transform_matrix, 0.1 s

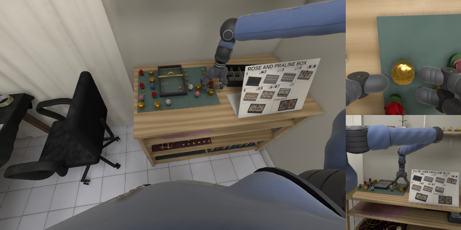R 729 -329 58, -1 0 -100, 8 100 0, 36, tips 0 -30 158, 15 28 160, -15 28 160. Base. Head -6 57. Camera 127 -14 717, 54 -5 -84, -10 -99 0
matrix: -0.997 0.076 -0.008 0.729 0.076 0.997 -0.003 -0.329 0.008 -0.003 -1.000 0.058; gripper: 0.036; thumb: 0.000 -0.030 0.158; index: 0.015 0.028 0.160; middle: -0.015 0.028 0.160
base: 0.000 0.000 0.000
head: -0.103 0.988

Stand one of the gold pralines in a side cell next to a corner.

matrix: -0.997 0.076 -0.004 0.730 0.076 0.997 -0.002 -0.329 0.004 -0.002 -1.000 0.042
head: -0.101 0.988
